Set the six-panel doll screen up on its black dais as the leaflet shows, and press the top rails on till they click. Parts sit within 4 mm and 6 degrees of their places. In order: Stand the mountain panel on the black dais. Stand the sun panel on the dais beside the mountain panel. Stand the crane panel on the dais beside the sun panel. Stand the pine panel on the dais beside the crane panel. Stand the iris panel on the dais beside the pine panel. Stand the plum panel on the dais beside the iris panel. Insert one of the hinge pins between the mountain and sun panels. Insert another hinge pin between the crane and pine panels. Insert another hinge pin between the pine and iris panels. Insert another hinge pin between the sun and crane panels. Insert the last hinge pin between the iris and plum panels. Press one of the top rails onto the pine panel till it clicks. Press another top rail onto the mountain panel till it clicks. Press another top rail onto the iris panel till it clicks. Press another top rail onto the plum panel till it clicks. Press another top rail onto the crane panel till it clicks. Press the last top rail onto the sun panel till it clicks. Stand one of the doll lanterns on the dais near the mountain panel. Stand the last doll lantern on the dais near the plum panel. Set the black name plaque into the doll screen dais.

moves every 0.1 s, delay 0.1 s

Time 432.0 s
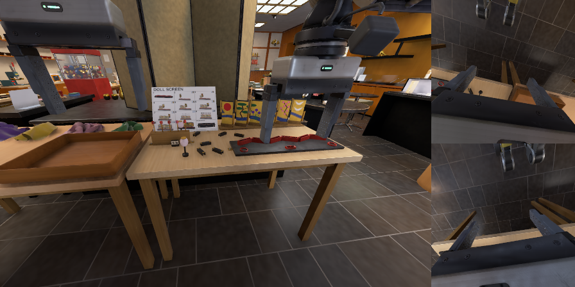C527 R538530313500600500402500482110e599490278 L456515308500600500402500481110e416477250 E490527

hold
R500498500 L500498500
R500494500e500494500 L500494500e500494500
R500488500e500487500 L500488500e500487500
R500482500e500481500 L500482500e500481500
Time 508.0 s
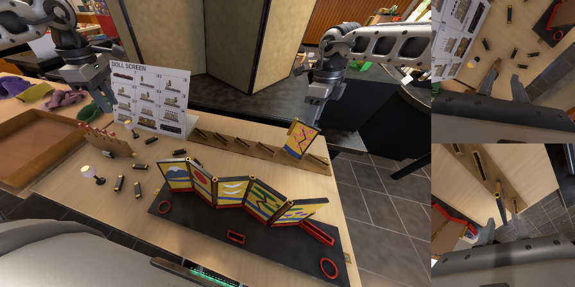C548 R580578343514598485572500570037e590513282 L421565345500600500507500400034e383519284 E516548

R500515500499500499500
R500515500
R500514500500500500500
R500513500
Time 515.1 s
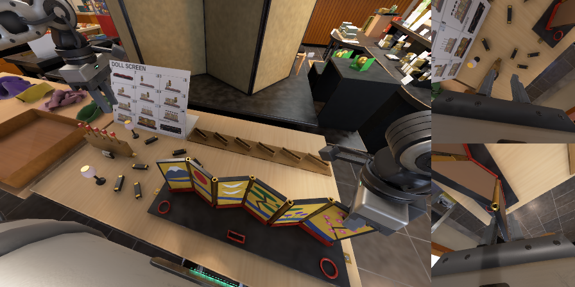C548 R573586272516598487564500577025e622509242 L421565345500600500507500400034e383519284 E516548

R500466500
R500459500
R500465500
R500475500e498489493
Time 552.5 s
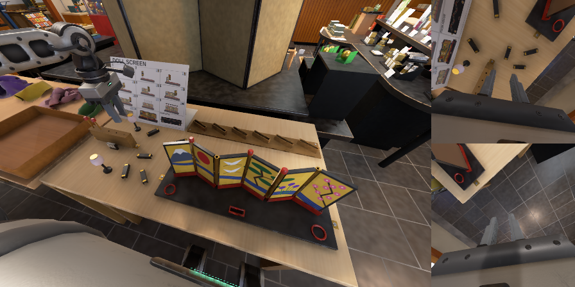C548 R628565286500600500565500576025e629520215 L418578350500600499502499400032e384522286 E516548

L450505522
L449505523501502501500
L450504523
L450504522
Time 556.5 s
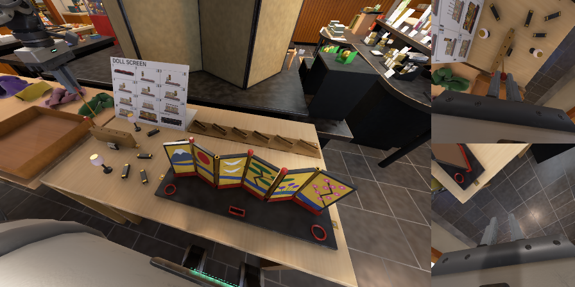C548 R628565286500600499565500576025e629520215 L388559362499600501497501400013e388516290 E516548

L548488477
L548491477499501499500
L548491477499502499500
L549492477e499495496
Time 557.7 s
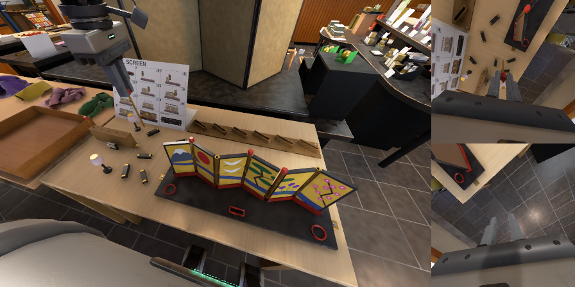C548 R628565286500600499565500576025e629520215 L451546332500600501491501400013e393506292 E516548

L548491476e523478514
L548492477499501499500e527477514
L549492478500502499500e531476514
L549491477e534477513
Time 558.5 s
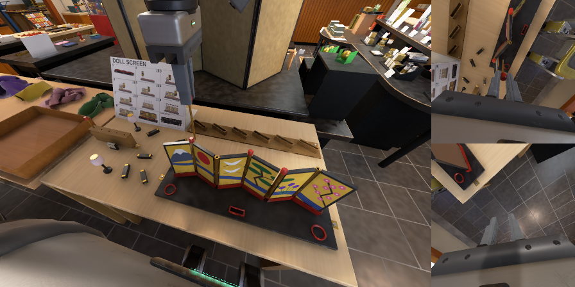C548 R628565286500600499565500576025e629520215 L492539312500600500487500401013e421486302 E516548

L527506487
L514513494
L505515498
L500512500500501500500
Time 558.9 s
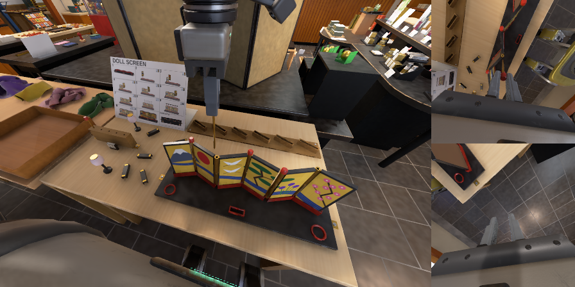C548 R628565286500600500565500576025e629520215 L500543308501600500487500401013e427485304 E516548

L499506501
hold
L500500500
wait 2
L500500500
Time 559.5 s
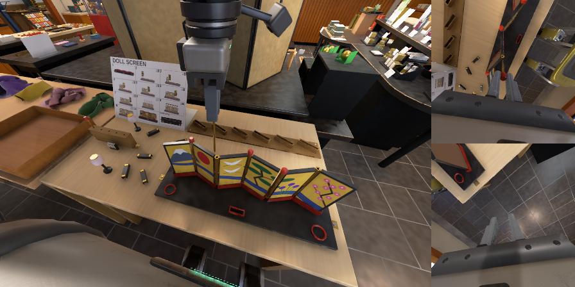C548 R628565286500600500565500576025e629520215 L500545308500600500486500401013e427486305 E516548

L501502501
L501504501
L502506501500499501500
L502506500
L502505500
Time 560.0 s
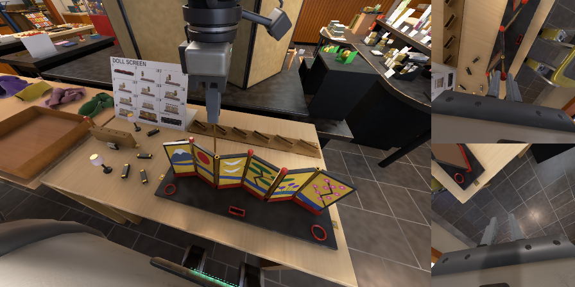C548 R628565286500600500565500576025e629520215 L500546308500600500487500401013e428486305 E516548

L501505500
L501506501e503499500
L502506501
L501505500
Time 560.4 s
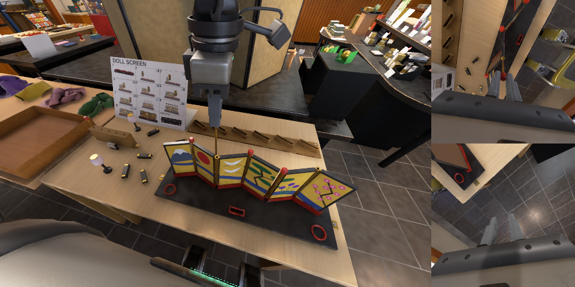C548 R628565286500600500565500576025e629520215 L501549309499600500487500401013e430486306 E516548

L500505500
L500505500
L500506500
L500506500
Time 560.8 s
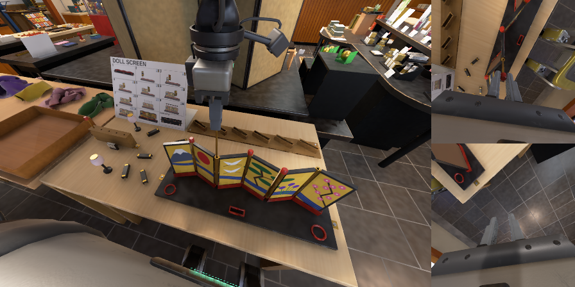C548 R628565286500600500565500576025e629520215 L501552309500600500487500401013e430487306 E516548

L500505500
hold
hold
hold
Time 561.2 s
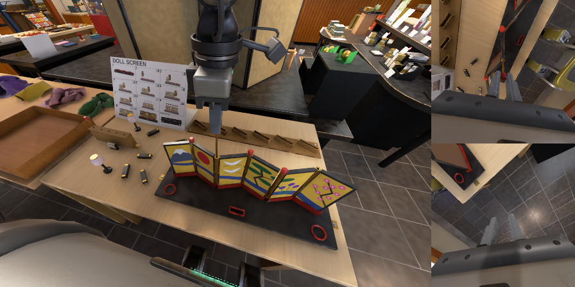C548 R628565286500600500565500576025e629520215 L501553309500600500487500401013e430488307 E516548

L500510500
L500522500
L500530500
L500533500
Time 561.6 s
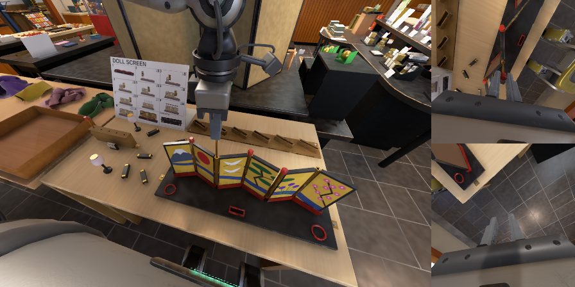C548 R628565286500600500565500576025e629520215 L501559309500600500487500401013e430489308 E516548

L500534500e508510508
L500533500e509509507
L500529500
L500522500
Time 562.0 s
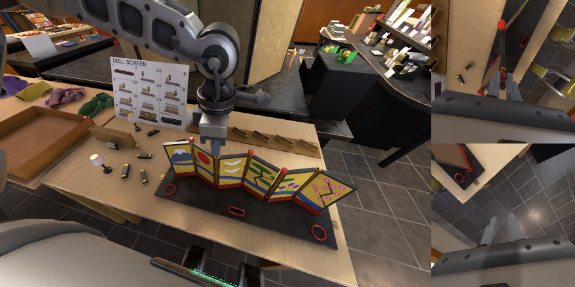C548 R628565286500600500565500576025e629520215 L501575309499600500487500401013e434495313 E516548

L500512500
L500504500
hold
hold
L500500500500500501516
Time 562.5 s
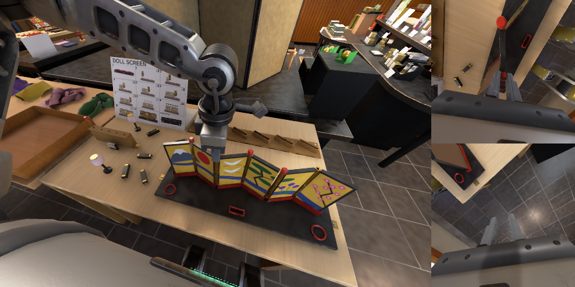C548 R628565286500600500565500576025e629520215 L501579309500600500487500401013e435496314 E516548

hold
hold
hold
L500494500
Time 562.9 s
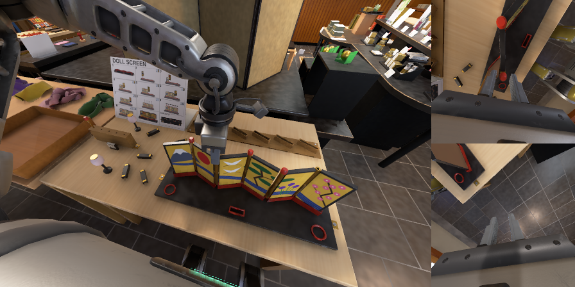C548 R628565286500600500565500576025e629520215 L501579309499600500487500401029e435496314 E516548

L500483500
L495476503
L485475507500501501500
L472481513500501502500
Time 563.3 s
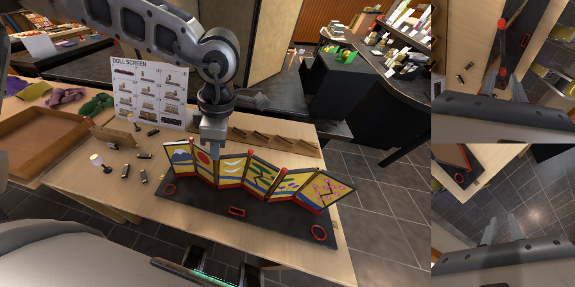C548 R628565286500600500565500576025e629520215 L500572309499600500487500401029e433494312 E516548

L460490519500501503500e464502488
L453499521500501504500e462507487
L451502522501502504500e462512487
L451504523501502504500e464514486
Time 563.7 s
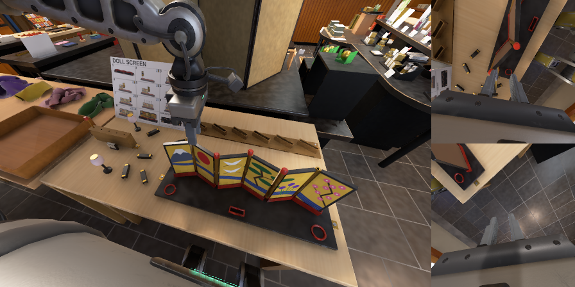C548 R628565286500600500565500576025e629520215 L482567317494600500485499401029e413497305 E516548

L452504523501502504500
L452504523501501505500
L451504523501501505500e470523486
L451504523501502505500
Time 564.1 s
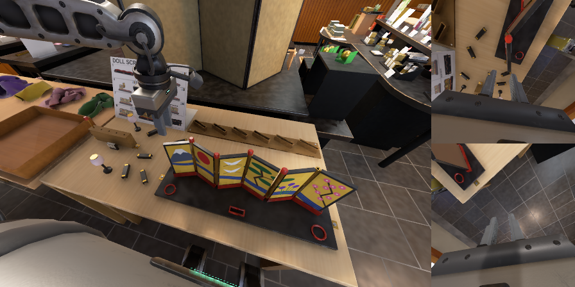C548 R628565286500600500565500576025e629520215 L461569327489599501482499402029e399505299 E516548

L451504523501502504500
L452504522501502504500
L452504522501502505500
L451503523501501505500
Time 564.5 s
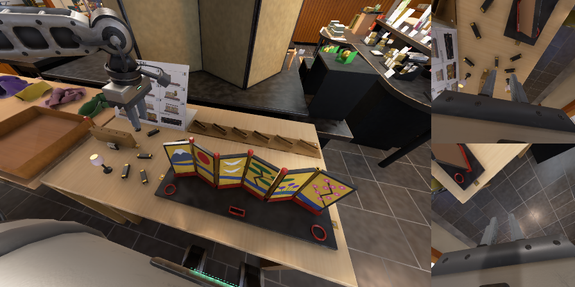C548 R628565286500600500565500576025e629520215 L440571337483599503479499402029e390513292 E516548

L451503523501501505500
L452504523502502505500
L452504523502502505500
L451504523501502504500
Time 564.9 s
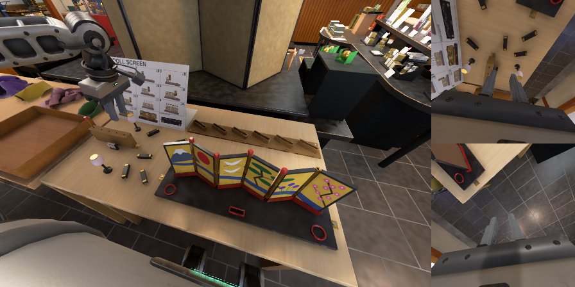C548 R628565286500600500565500576025e629520215 L421572346478597505477499403029e386518288 E516548

L451503523501502504500
L452503523501501504503
L453503524502501504500
L452504524502502504500
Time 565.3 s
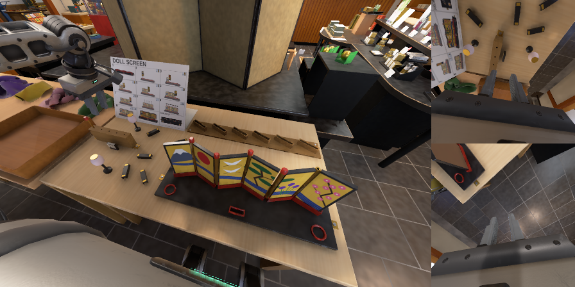C548 R628565286500600500565500576025e629520215 L397574357472596506475499403032e385521287 E516548

L452503523502502504500
L453504523
L454505524501501502500
L459511522e511507516
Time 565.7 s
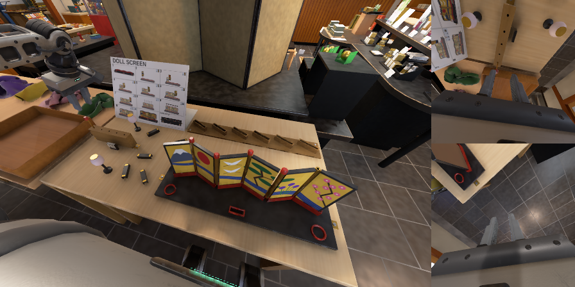C548 R628565286500600500565500576025e629520215 L378576365468594508474499404032e386521289 E516548

L467520518e512510518
L479525512
L492522507
L500516503
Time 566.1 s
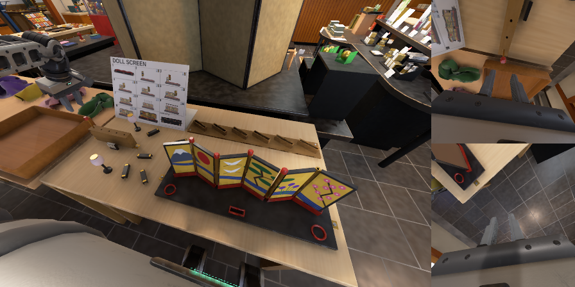C548 R628565286500600500565500576025e629520215 L363583372467594508473499404032e391524296 E516548

L502509501
L502504501
hold
hold
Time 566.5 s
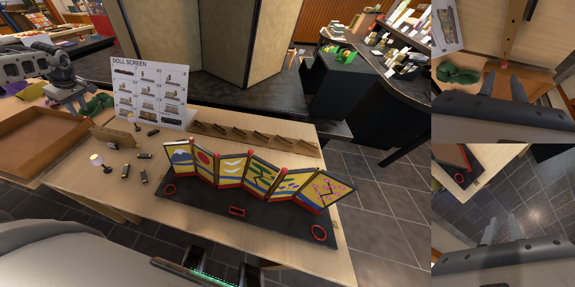C548 R628565286500600500565500576025e629520215 L363588372467594509473499404032e391526297 E516548

L500500500
hold
L500505500
L500513500501500500500
L500519500
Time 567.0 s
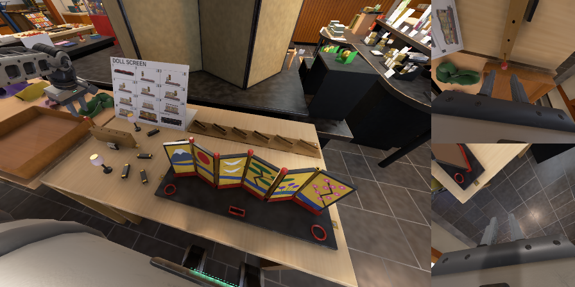C548 R628565286500600500565500576025e629520215 L363590372467594509473500404032e391526297 E516548

L500519500
L500513500
hold
L500501500
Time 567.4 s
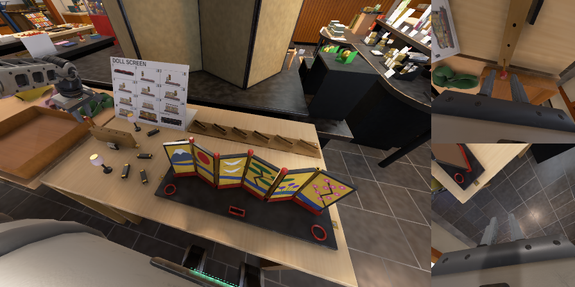C548 R628565286500600500565500576025e629520215 L363596372467594509473500404032e392528298 E516548

L500500500500500500468
hold
hold
hold
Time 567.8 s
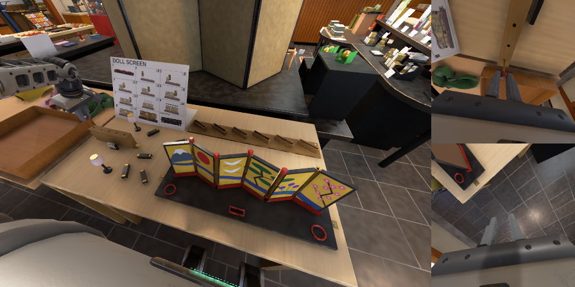C548 R628565286500600500565500576025e629520215 L363597372467594509473500404013e392528298 E516548

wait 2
L500488500
L500475500
L501464500
L500458500
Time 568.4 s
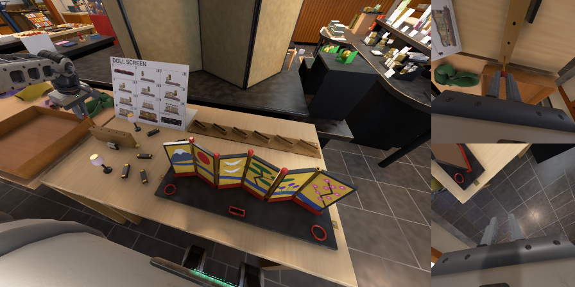C548 R628565286500600500565500576025e629520215 L363589372467594510473500404013e391526296 E516548

L500452500500504500500
L501450500500509500500
L509450498500513500500
L519453495500514500500e494485489
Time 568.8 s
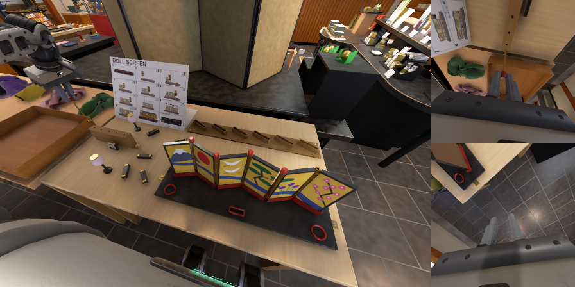C548 R628565286500600500565500576025e629520215 L363571372468594512467501406013e390521294 E516548

L531463490500515500500e491490486
L542473485499516500500
L548483483499517500500
L551489483500517500500
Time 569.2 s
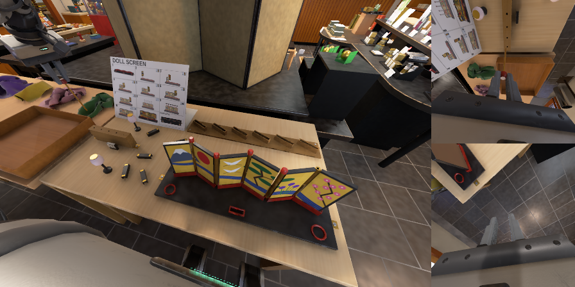C548 R628565286500600500565500576025e629520215 L379553367472594520443500418013e385518286 E516548

L553493483500517500500
L554496482499517499500
L554497482499518499500
L553497482499519499500
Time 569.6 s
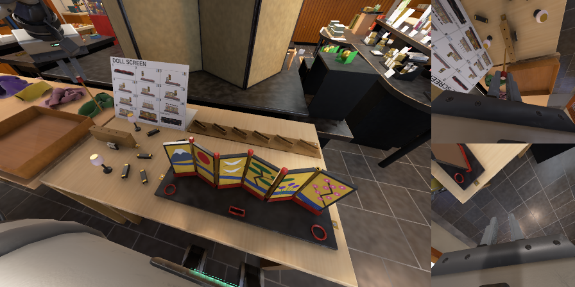C548 R628565286500600500565500576025e629520215 L399550361476594526426500433013e383520284 E516548

L554497482499519499500
L554497482500519499500e504491504
L553498482500519500500
L553497483499519500500
